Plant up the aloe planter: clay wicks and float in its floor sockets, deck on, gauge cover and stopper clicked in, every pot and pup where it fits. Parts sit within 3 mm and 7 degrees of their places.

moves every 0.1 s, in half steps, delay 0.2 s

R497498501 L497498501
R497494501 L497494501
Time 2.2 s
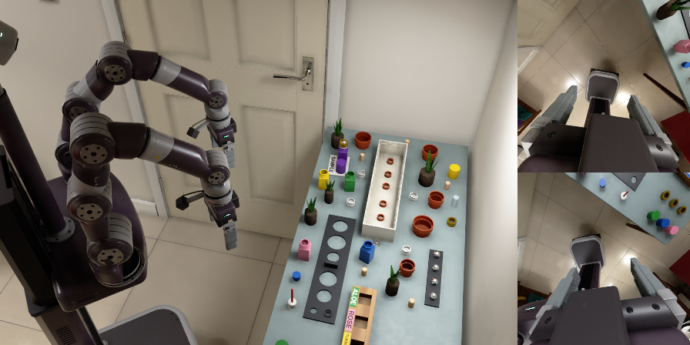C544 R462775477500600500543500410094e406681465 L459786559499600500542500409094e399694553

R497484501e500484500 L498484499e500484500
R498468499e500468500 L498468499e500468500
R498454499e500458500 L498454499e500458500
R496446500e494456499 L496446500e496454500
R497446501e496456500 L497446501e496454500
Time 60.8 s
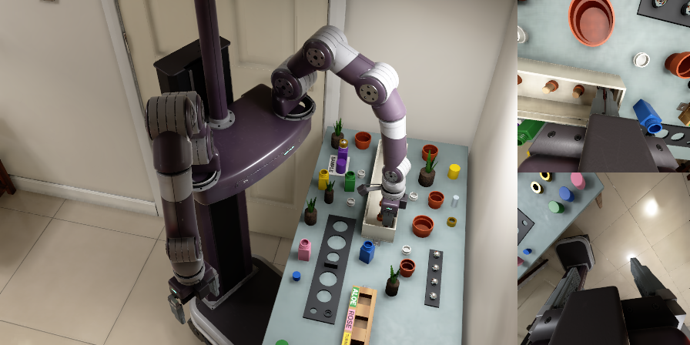C544 R449788433500600500428500430094e447669465 L582836530500600500472500404005e564712543

hold
hold
hold
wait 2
L499472502e485480510
Re499502502 L499446502e483456513
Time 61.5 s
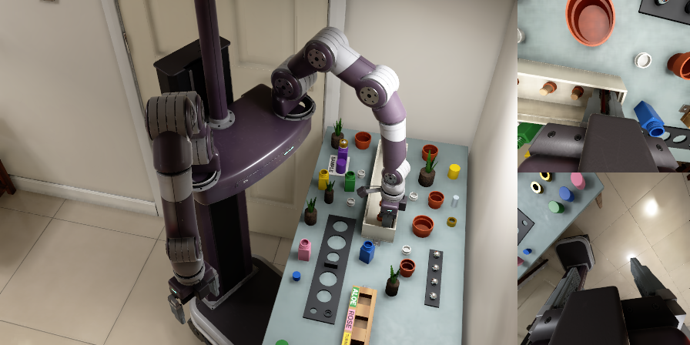C544 R449788433500600500428500430094e447669465 L582837530500600500472500404017e565713542

L498428503
L495424501500500500517
L479434488
L458452473
L435470457
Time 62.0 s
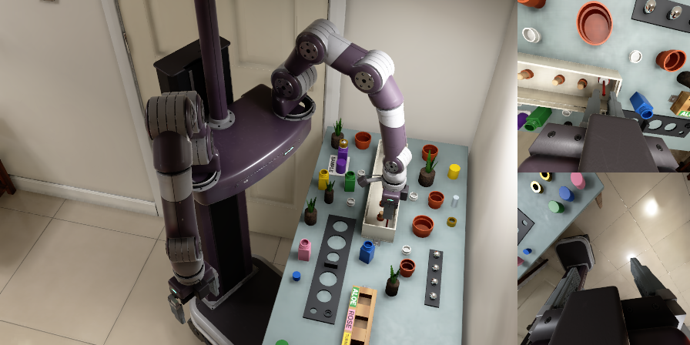C544 R449788433500600500428500430094e447669465 L582824530500600500472500404022e560702545

L420482447
L411492442499500502500
L407498441
L407502441
L409508442
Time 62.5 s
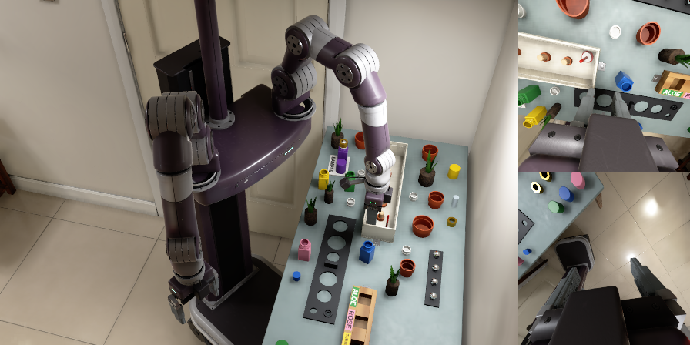C544 R449788433500600500428500430094e447669465 L565817518501600500472500404034e548694538

L410520443
L416532446
L433550456
L453564470
L474560485
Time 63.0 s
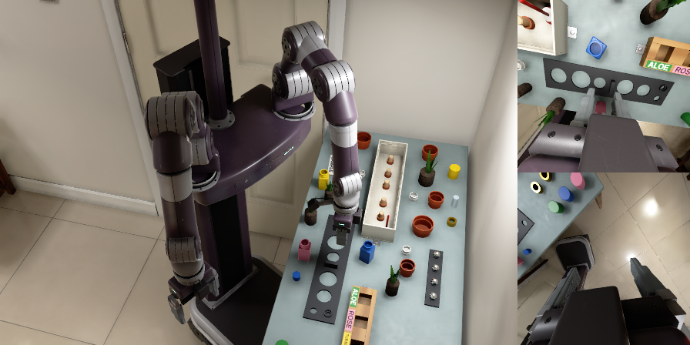C544 R449788433500600500428500430094e447669465 L545820504501600500472501404034e533698526

L489546496
L496524502
L498508503
hold
hold
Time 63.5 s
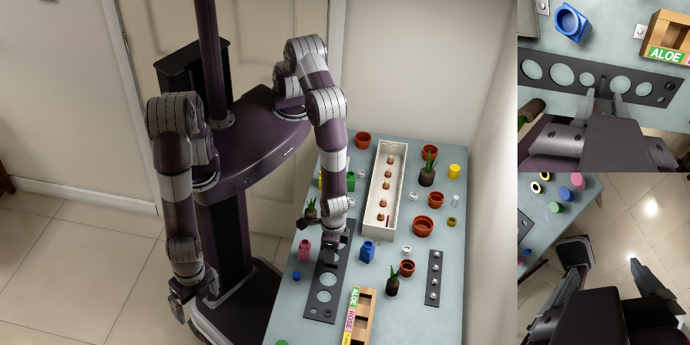C544 R449788433500600500428500430094e447669465 L536834499500600500472501404034e530710520

L504526505
L507554508
L505560507
L502548504
L500528504
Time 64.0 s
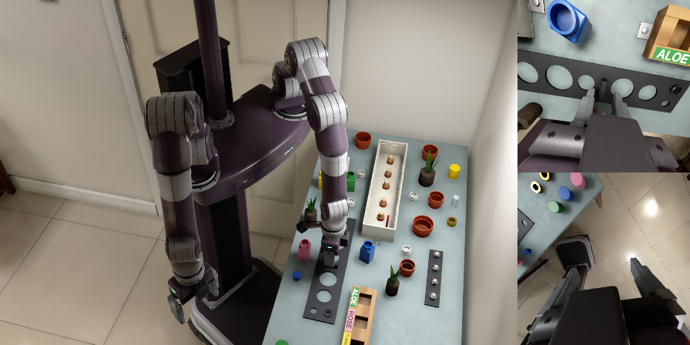C544 R449788433500600500428500430094e447669465 L537840499500600500472500404034e531715519

L498510503
L499500502
hold
L502498501499500502466
hold
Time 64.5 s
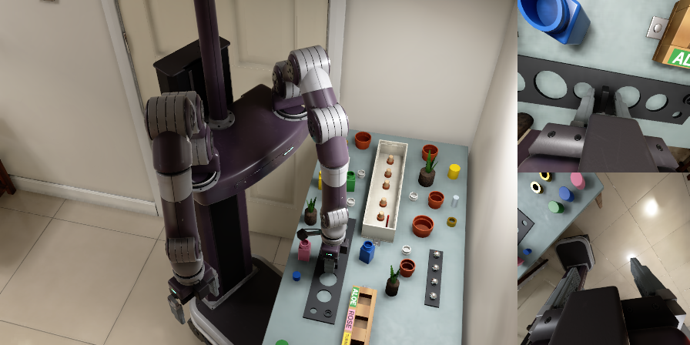C544 R449788433500600500428500430094e447669465 L537847500500600500472500404034e531721517

hold
hold
hold
hold
L498470503
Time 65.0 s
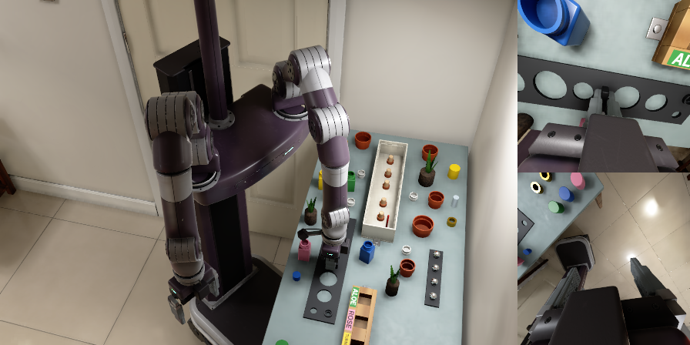C544 R449788433500600500428500430094e447669465 L537847500499600500472500404011e532721517

L498436503
L501406503
L501390503
L500386504
L500394507e487416543
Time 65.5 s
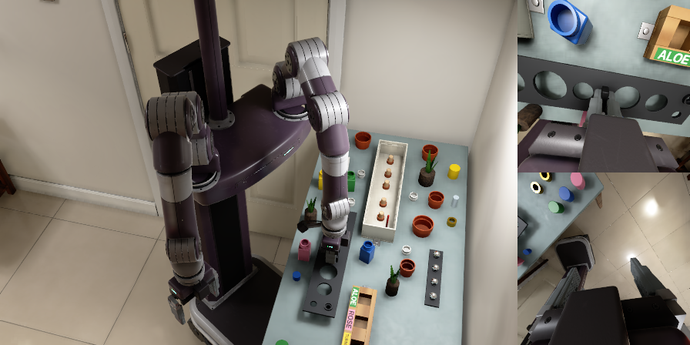C544 R449788433500600500428500430094e447669465 L537836500499600499472499404011e531711520

L509414517
L521434531
L541454556
L559468581501498498500
L567482595
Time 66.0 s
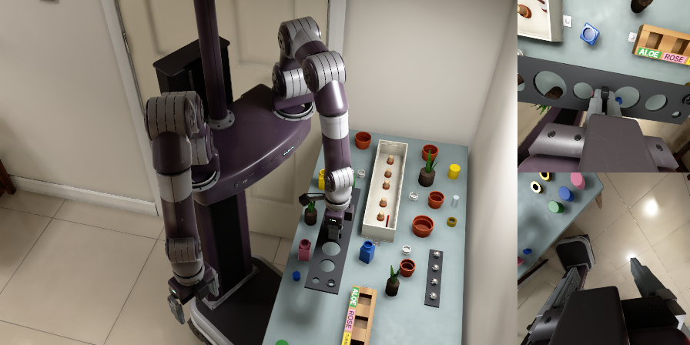C544 R449788433500600500428500430094e447669465 L539811502499600499472499404011e530690531

L570490599
L570492599
L572494600
L570496599
L569496600
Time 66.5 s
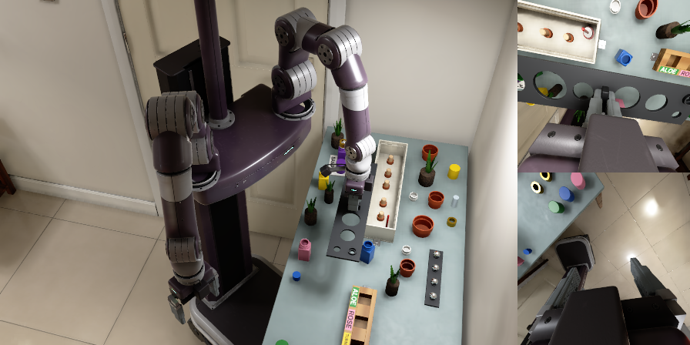C544 R449788433500600500428500430094e447669465 L555806525499600499472498404011e540684545

L571494601
L572494600
L570498599
L568502598
L563512590
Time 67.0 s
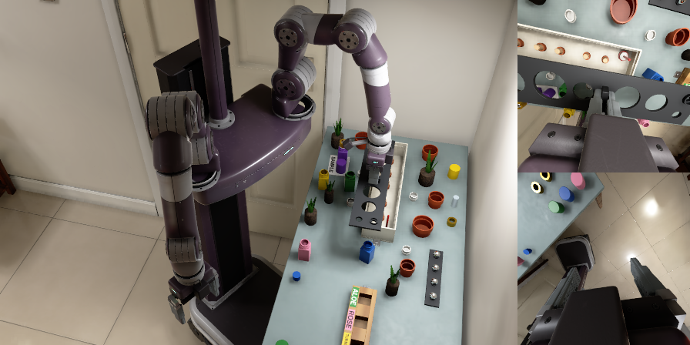C544 R449788433500600500428500430094e447669465 L572806547499600498472498404011e551683561

L554526578
L534546550
L516562523
L503562506
L499550502
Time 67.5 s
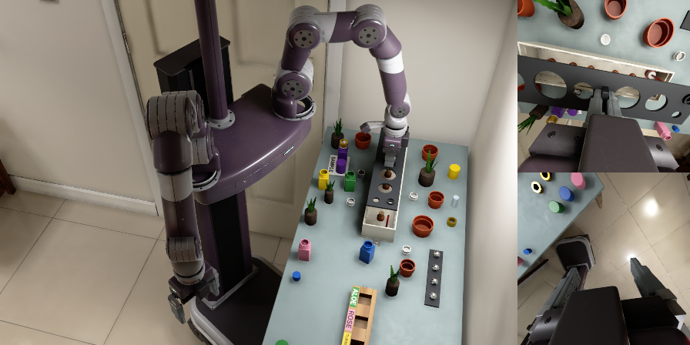C544 R449788433500600500428500430094e447669465 L588810568499600499472498404011e562689573

L499526502
hold
L499498502
hold
hold
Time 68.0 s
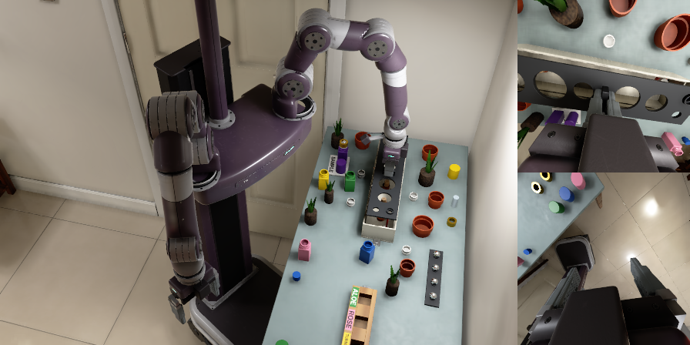C544 R449788433500600500428500430094e447669465 L589822570500600499472499404011e567698573

L497500498e495504497
L495500497502502501500e496504495
L496502500e498506496
L497506501500500500500
L497510501
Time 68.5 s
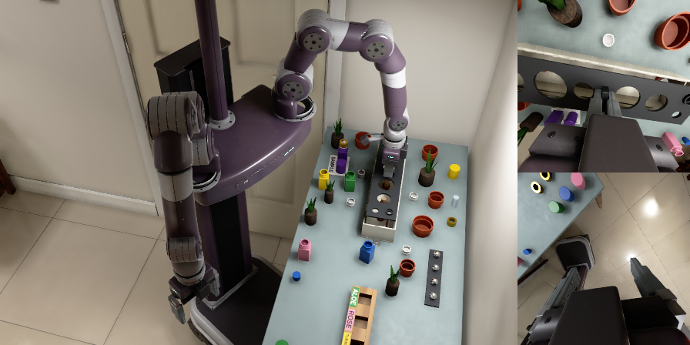C544 R449788433500600500428500430094e447669465 L588823569499600500472500404011e567698572

L500508500
L499508502
L499510502
L499510502
L499508502
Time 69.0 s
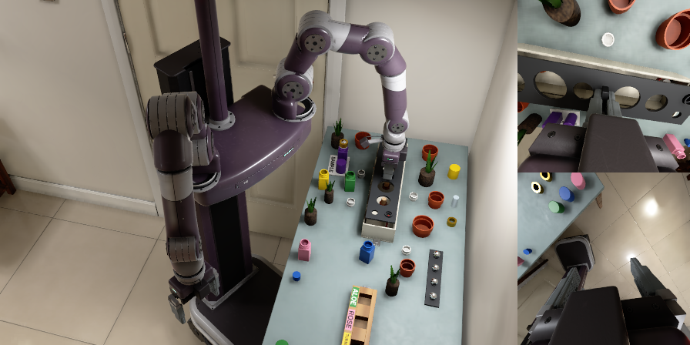C544 R449788433500600500428500430094e447670466 L588825569499600500472500404011e567701572

L497508501
L497510501
L499510502
L499508502
L499508502
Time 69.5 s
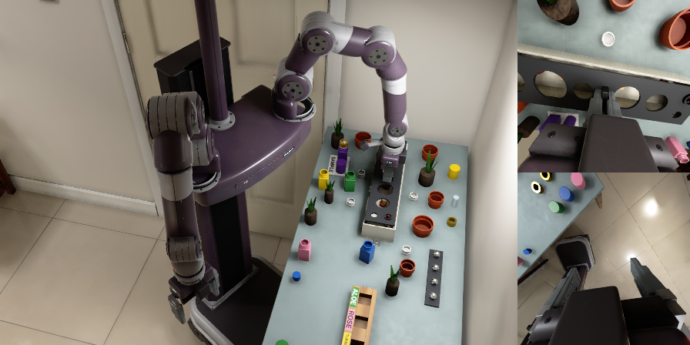C544 R449788433500600500428500430094e447670466 L588828569499600500472500404011e569703572

L499510502
L499510502
L497508501
L497508501
L499508502
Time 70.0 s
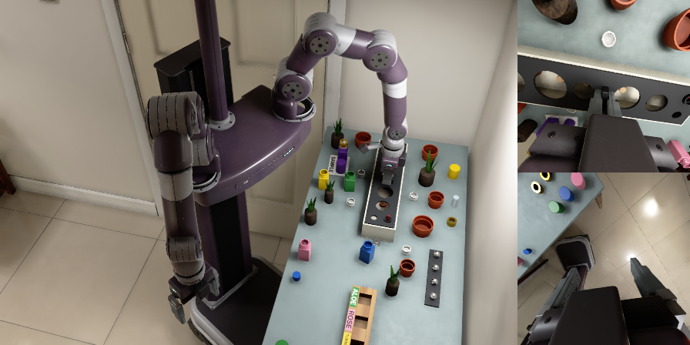C544 R449788433500600500428500430094e447670466 L588831569499600500472500404011e570706572

L499504502
hold
hold
hold
L499502502500500500515
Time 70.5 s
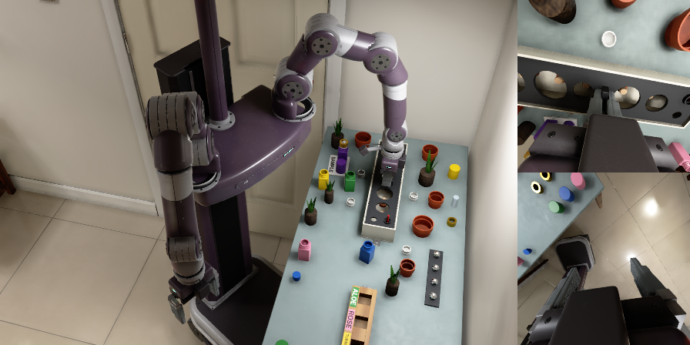C544 R449788433500600500428500430094e447670465 L588833569499600500472500404011e571708572

hold
hold
hold
L499494502
L500472500
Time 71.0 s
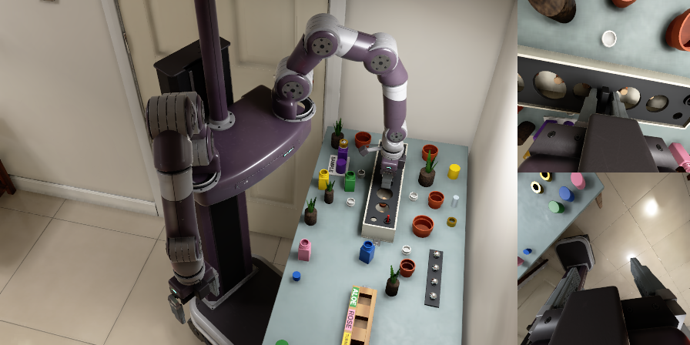C544 R449788433500600500428500430094e447670465 L588833569499600500472500404026e571708572

L504450500
L524440495
L547440490500500500510
L572454484
L590470481
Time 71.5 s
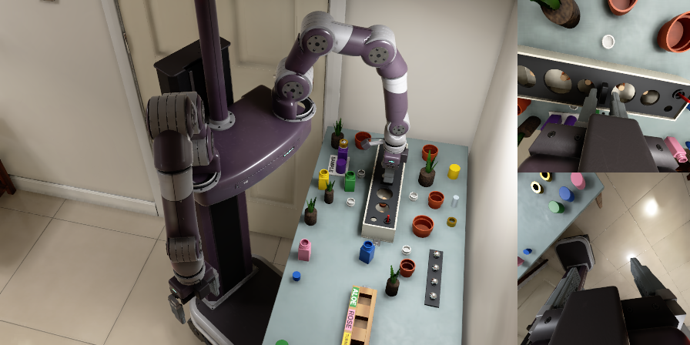C544 R449788433500600500428500430094e447670465 L590825569499600500472500404026e568701572

L598484478
L601492478
L599498477
L598504478499500497500
L595516479
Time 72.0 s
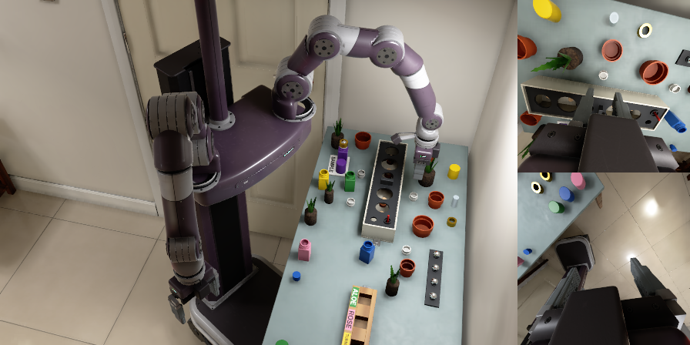C544 R449788433500600500428500430094e447670466 L611818564499600500472500404036e575703569

L590532481
L572550484
L550562490
L525558496
L507544500
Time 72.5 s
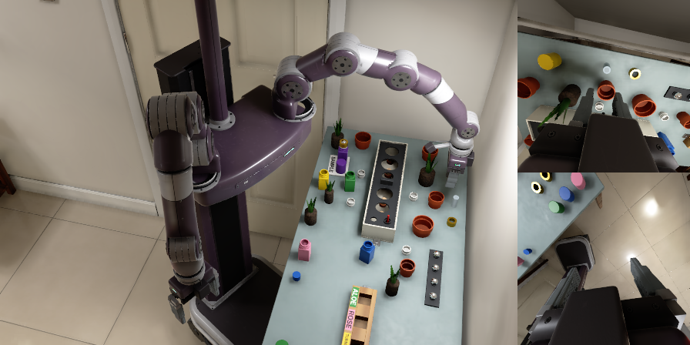C544 R449788433500600500428500430094e447669466 L637825558499600500472500404036e586721567

L500522500
L497508501
hold
hold
L499518497
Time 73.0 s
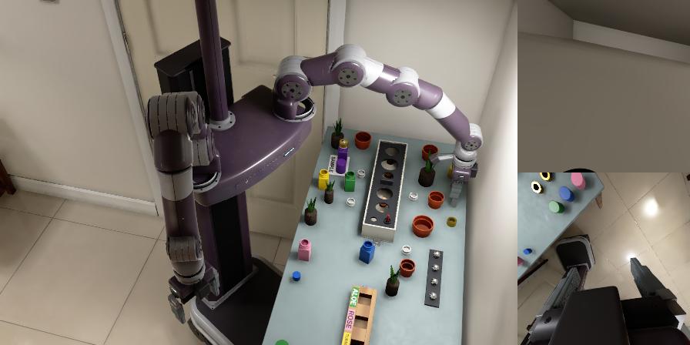C544 R449787433500600500428500430094e447669466 L641834557499600500472500404036e588732566

L500540496
L498546496
L498534499
L500518500499500497500
hold
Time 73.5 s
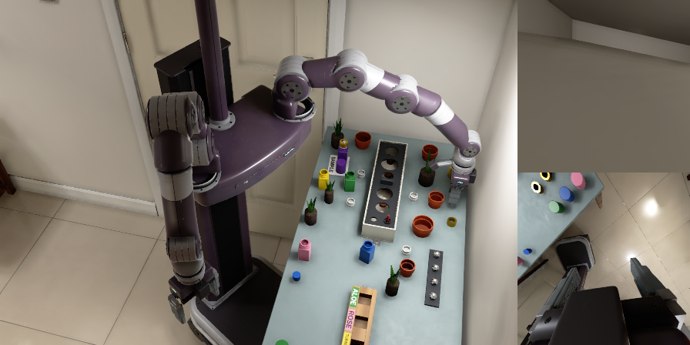C544 R449788433500600500428500430094e447669466 L640841557499600500472500404036e588739566

L500500500
hold
L497498501
L499496502500500500464
hold
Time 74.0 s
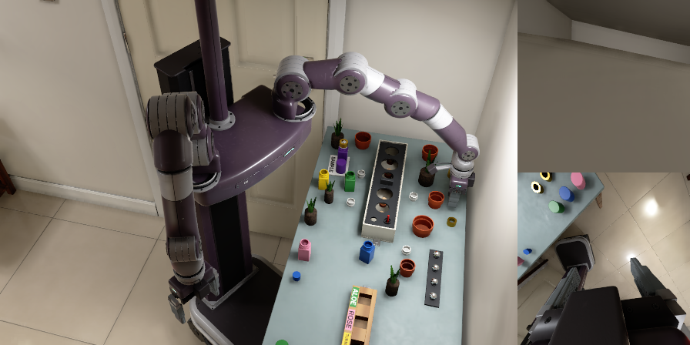C544 R449788433500600500428500430094e447669466 L641844557500600500472500404036e588742566

hold
L497498501
hold
hold
hold
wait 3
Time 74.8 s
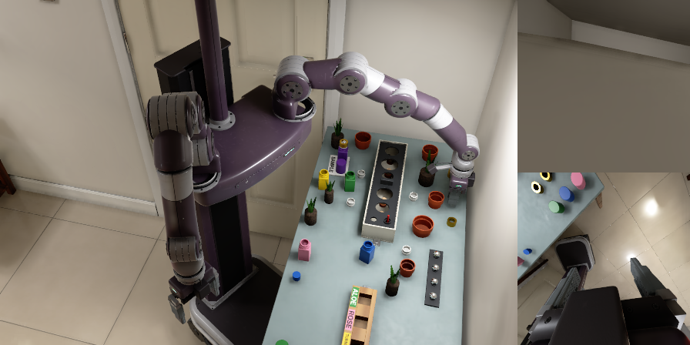C544 R449788433500600500428500430094e447669466 L641844557500600500472500404017e588742566

hold
L497470501
L496438500501500503500
L496408500
L491396499501500505500
L475398492500500507500
L454412483500500507500
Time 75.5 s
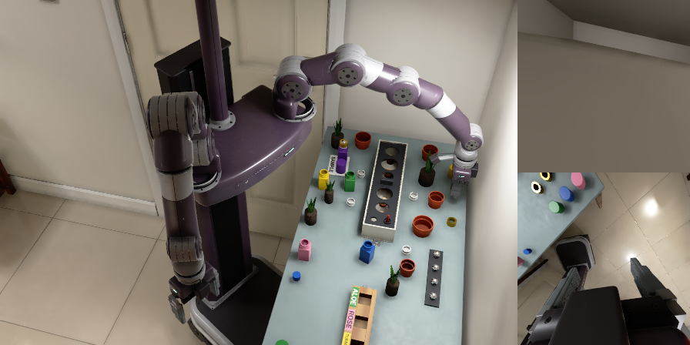C544 R449788433500600500428500430094e447669466 L640833557500600500472500404017e587731566

Re501500498 L428436469501500505500e471410478
L408456460503500506500
L394476455502500508500
L393490454502500508500
L393496454503500506500
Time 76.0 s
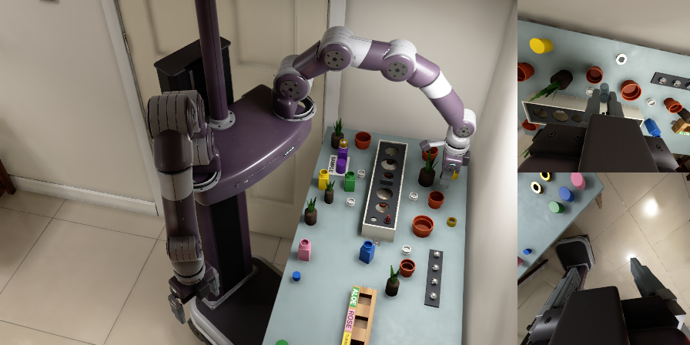C544 R449787433500600500428500430094e447669465 L627814551496600501472500404017e581707562

L393498454503500506500
L393502454503500506500
L394506455504500505500
L398512457504500505500
L408520460502500504500
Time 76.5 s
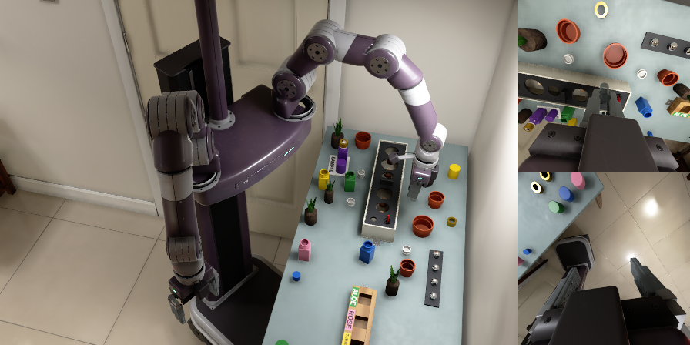C544 R449788433500600500428500430094e447669465 L598812537491599505472502404017e569697552

L434528473502500504500
L463532488
L484520495
hold
L498500503
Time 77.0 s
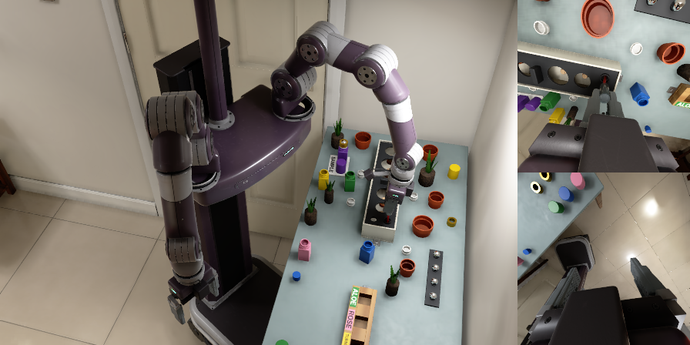C544 R449788433500600500428500430094e447669465 L581819529489599508472505404017e562698543

hold
hold
L500508504502500501500
L501518505
L501522505
